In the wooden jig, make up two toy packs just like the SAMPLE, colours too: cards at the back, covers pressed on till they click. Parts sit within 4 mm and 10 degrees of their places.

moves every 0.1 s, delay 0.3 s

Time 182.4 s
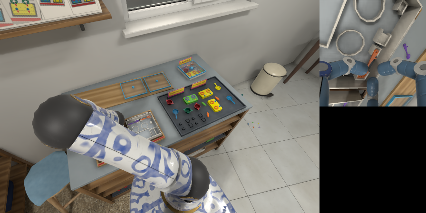C552 R435685349472589535464456582017t500483633i514508632m485508632e454560284

hold
hold
hold
R495499504499496497500t500494500i505503501m495503501
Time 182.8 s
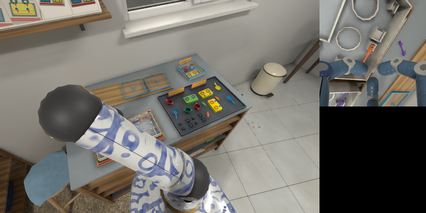C552 R435680349472589535464456582018t500483633i515509632m485508632e460555285

R489498509499491494500t500492500i507504501m494504501
R487496514499489493500i505503500e518493531
R486496514499487493500m497502500
R485498514499485492500e490510504
R487500513498485491500i501500500
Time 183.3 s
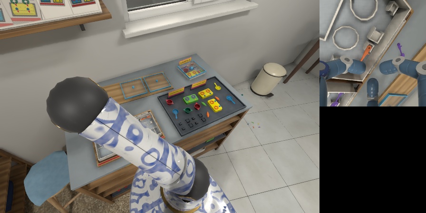C552 R433680350474591532457459580027t500478633i518511633m482510633e463554290

R487500514498484490500
R483500517497478489500
R477500521496472487500
R475502524495470487500
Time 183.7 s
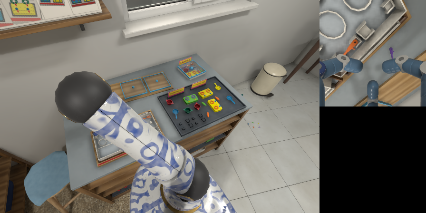C552 R427679356478594525437467570033t500475633i521512633m479512633e461557294

R476504525494469488500
R478513523493470490500
R481522520492472492500
R487527512495482495500e493539523
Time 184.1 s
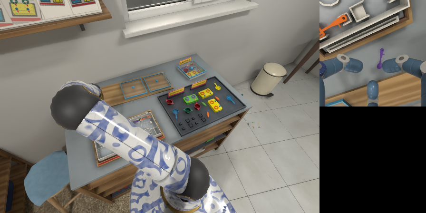C552 R418680365489599513411485542033t500475633i521512633m479512633e452569298

R495526505498492499500e494526511
R498516500
hold
hold
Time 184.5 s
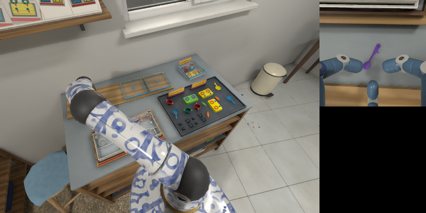C552 R410688372501600500400501506033t500475633i521512633m479512633e448587311

hold
R500500500
hold
R500504499
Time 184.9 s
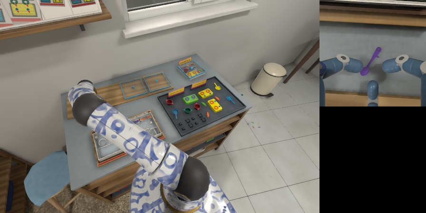C552 R410693372500600500400500504033t500475633i521512633m479512633e447590312

R500508499500501500500
R500510499
R500509500
R500507500
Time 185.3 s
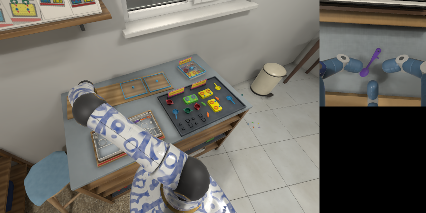C552 R410694372500600500400500504033t500475633i521512633m479512633e447590312

R500505500
hold
hold
hold
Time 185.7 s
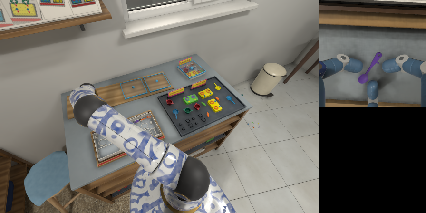C552 R410697372500600500400500505033t500475633i521512633m479512633e446593313

R500500500
R500501500
hold
R500501500
R500501500
hold
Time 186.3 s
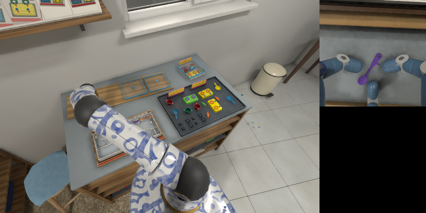C552 R410698372500600500400500505033t500475633i521512633m479512633e446593313

R500502500t500501500
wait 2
Rt500505500i495498500m504497500
R500501499
Ri496498500m504498500
Rt500503500i496497500m504498500
Rt500503500i496497500m504498500
Rt500503500i496497500m504498500
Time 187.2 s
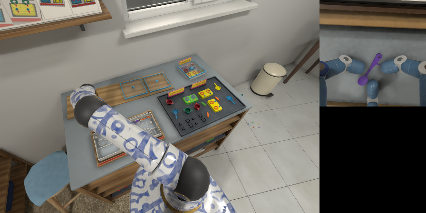C552 R410698372500600500400500505025t500480632i518511633m482510632e446593313

Rt500503500i496498500m504498500
Rt500503500i496498500m504498500
Rt500504500i496498500m504498500
R501501500i496498500m504498500
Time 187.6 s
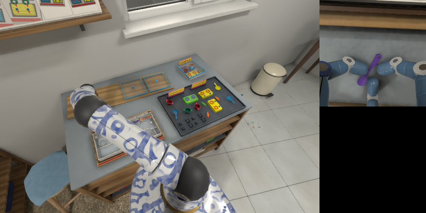C552 R410698372500600500400500505016t500483632i513507632m486508632e446593313

Rt500499500i496497500m504498500
Ri496497500m501499500
Ri496497500m499500500
R500501501i500499500m500499500
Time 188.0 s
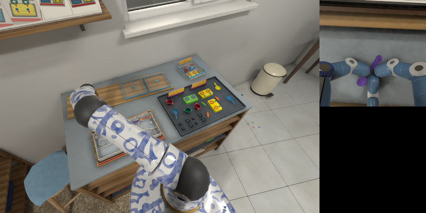C552 R410698372500600500400500505008t500487632i509506633m491506632e446593313

Rt500503499i498498498m503498498
Rt500504498i497498497m505497497
hold
hold
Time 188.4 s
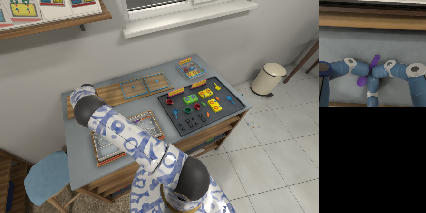C552 R410698372500600500400500505006t500485632i506504633m491505632e446593313

hold
hold
R500498500
R500496500
R500494500
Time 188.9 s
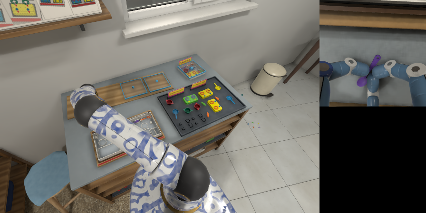C552 R410698372500600500400500505004t500486632i506505632m493505632e446593313

R500492500
R500491500
R500492500
hold
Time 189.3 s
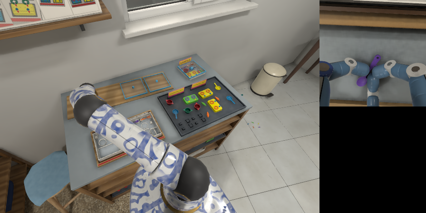C552 R410697372500600500400500505004t500486632i506505632m493505632e446592313

R500498500
hold
hold
R500490500
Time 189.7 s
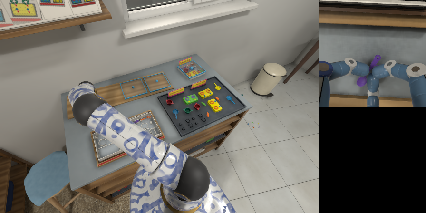C552 R410694372500600500400500505004t500486632i506505632m493505632e447591312

R501479499501502501500
R503470492503511503500
R504468484506521506500
R505475476508528509500e504460459
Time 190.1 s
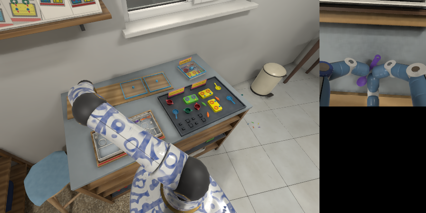C552 R410691372500600500400500505004t500486632i506505632m493505632e447590312

R507486470508532511500e505465456
R508495467506533513500e508470460
R508499467505532514500
R508500467505531515500
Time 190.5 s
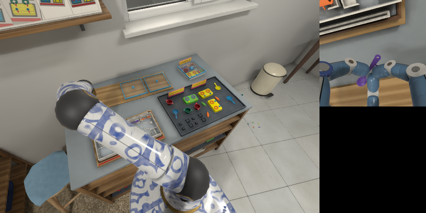C552 R411680364490599512408486537004t500486632i506505632m493505632e449574300

R507501467504530516500
R507504474502523513500
R507507483501515508500
R505507487500511506500
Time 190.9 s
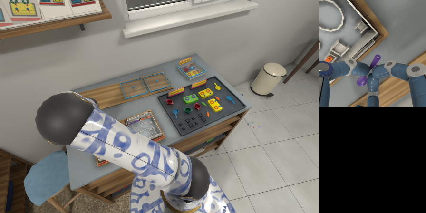C552 R414679352479594526436466569004t500486632i506505632m493505632e454561286

R502502491500507505500e529493547
Re516497525
hold
hold
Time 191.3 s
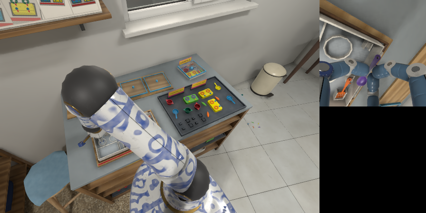C552 R417681343473590536464456582004t500486632i506504632m493505632e465554296

R499506500500499501500
R498511499500498501500
R498512499
R499509499
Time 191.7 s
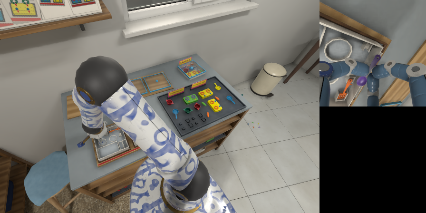C552 R417682343472589536465456582004t500486632i506505632m493505632e469554302

R500507500
R500505500
hold
hold
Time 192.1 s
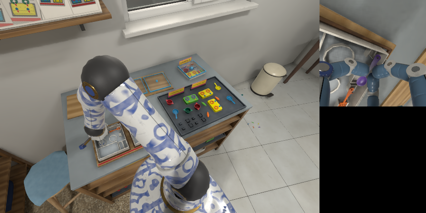C552 R416686342471589535464456582004t500486632i506505632m493505632e468557308

hold
R501501500
R501503501501501500500
R501503501
R501502500
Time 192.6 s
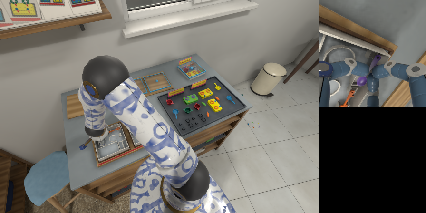C552 R416687342471589535464456582004t500486632i506505632m493505632e468558309

R502501500
R502501501
Rt500502499i500499498m500499499
Rt500499500i505502500m495502500
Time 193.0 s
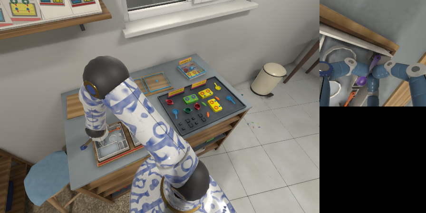C552 R416688342471589536464455582004t500486632i506505632m493505632e468559310

Rt500498500i508504500m492504501
Rt500497501i507504501m492504502
Rm494503502
Rt500499500m495502501
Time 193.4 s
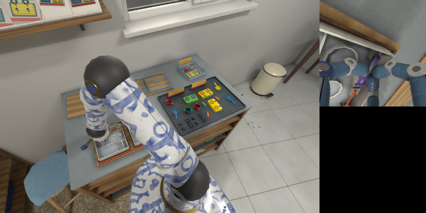C552 R417689342471589536464455582006t500486632i508505632m493505631e468559311

Rm496502501
R501500500
hold
R500499500
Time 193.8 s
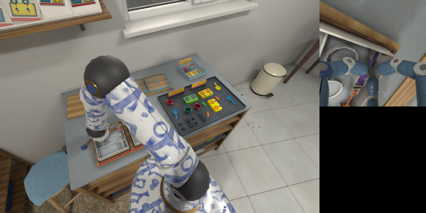C552 R417689342471589536464455582017t500483633i514509632m486508632e468559311

R500498499
R501497498m500501501
R501495498m502500500
R501493497m502499500
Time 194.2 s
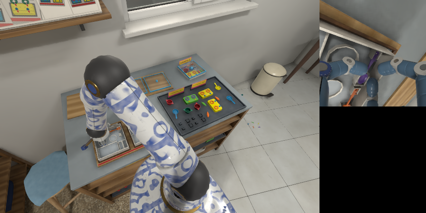C552 R417688342471589536464455582019t500483632i514509632m484509632e468559310

R501491497
R501489497
R501487497
R501487499
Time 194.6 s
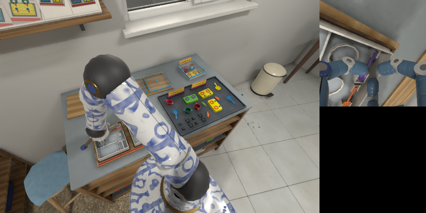C552 R417686342471589536464455582019t500483632i514509632m484509633e469557309

R501492499
hold
hold
R500492500498500498500
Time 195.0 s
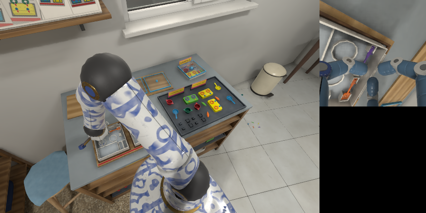C552 R418681341471589536464455582018t500483632i515509632m485509633e471553304

R499483502497500498500e509490493
R499480503496500497500e526492520
R504486506492501493500e529499535
R503490503489500491500
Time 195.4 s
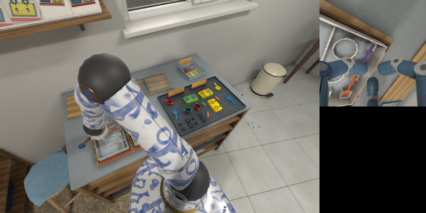C552 R419680340472590535464457583018t500483632i515509632m485509633e470552300

R503491501488499491500
R505490504487500490500
R509487506483500486500
R510487506482500486500
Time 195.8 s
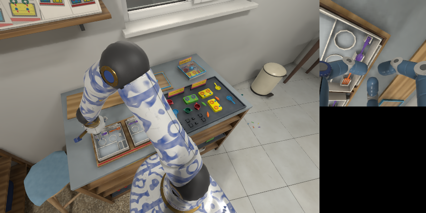C552 R419674341481595526461469587018t500483632i515509632m485509633e481550311

R506492504488500492500
hold
R501500500
hold
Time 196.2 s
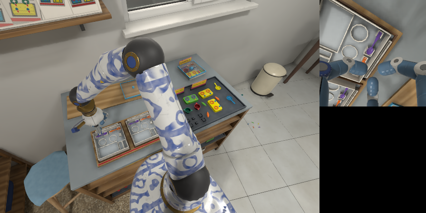C552 R423668342498600504458496591018t500483632i515509633m485509633e488556324

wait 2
Rt500495505i505502505m496502504
Rt500479514i520511514m481511514
Rt500457516i540523516m460523516
Rt500448508i548528508m452528508
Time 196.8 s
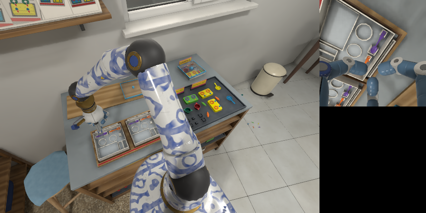C552 R423668342500600500458500591019t500483633i515509633m485509633e488558326

Rt500461501i536521500m464521500
Rt500477497i519511496m481511496
Rt500491498
hold
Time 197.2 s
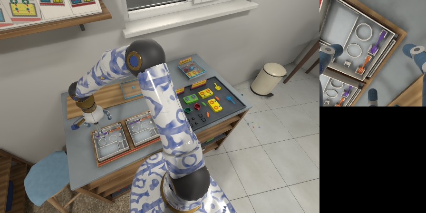C552 R423668342500600500458500591120t500433649i559534650m441534650e488558326

hold
B500495500
B500484500
B500471500
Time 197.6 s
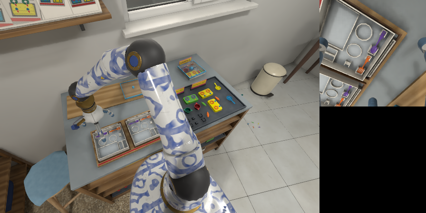C552 R423668342500600500458500591142t500418647i571541647m429541647e488558326

B500460499
B500452499
B500448500
B500448500
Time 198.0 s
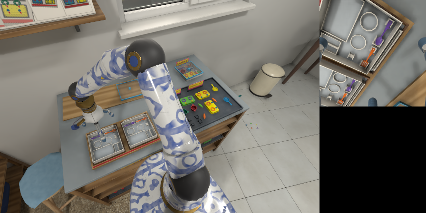C552 R423668342501600500458500591142t500418647i571541646m429541647e486558325

B500451499
B500458499
B500468500
B500481500
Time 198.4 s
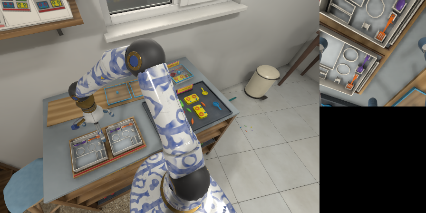C552 R423668342500600500458500591142t500418647i571541646m429541647e488558326

hold
hold
hold
hold
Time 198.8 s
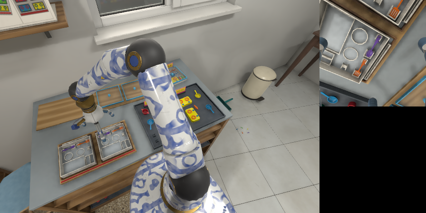C552 R423668342500600500458500591142t500418647i571541646m429541647e487558326

hold
hold
R500487500
R500475500
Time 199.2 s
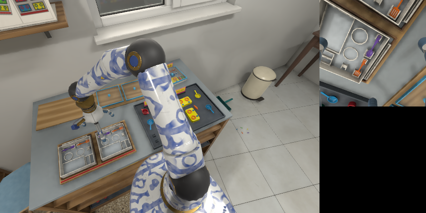C552 R423668342500600500458500591142t500418647i571541646m429541647e488558326

R501469499e513491496
R501472500e513493498
R501483500
R500494500
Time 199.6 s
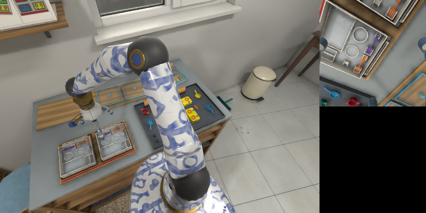C552 R423661342500600500458500591142t500418647i571541646m429541647e490556325

hold
hold
hold
hold
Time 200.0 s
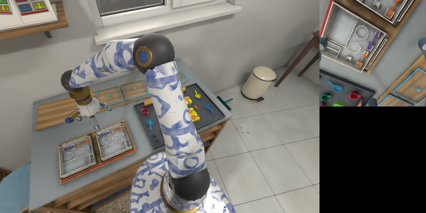C552 R423655342500600500458500591142t500418647i571541646m429541647e493554324

R500500501
R498502506502499502500
R495505515505498504500
R492508526508497506500
R487509535511495510500e504507510
R483510542514492513500e506509512
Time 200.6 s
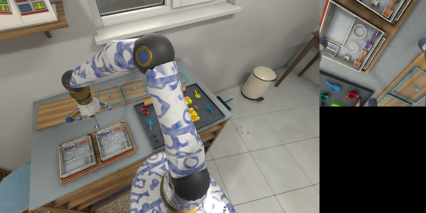C552 R422656344498600502457498590142t500418647i571541646m429541647e493554324

R480509546517489515500e506510513
R477507546518486517500e507510513
R474505542518482520500e509512515
R473503534517477521500e510513515
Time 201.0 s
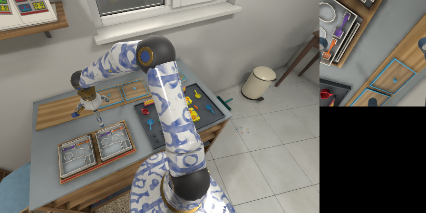C552 R416660361483597517451476584142t500418647i571541646m429541647e494557328

R475502521516473522500e511515516
R480501510513471522500e513515516
R492499508507474521500e513514514
R512496521499482519500e514511511
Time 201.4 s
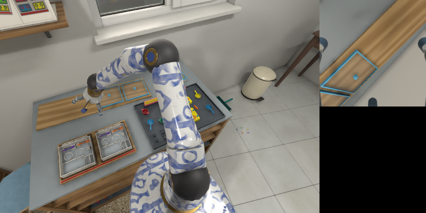C552 R403662377450582529441443558142t500418647i571541646m429541647e497563335

R536496536490492513500e517509509
R559499547484501504500e518505506
R576502550483505495500e518502504
R593504550485507486500e519500502
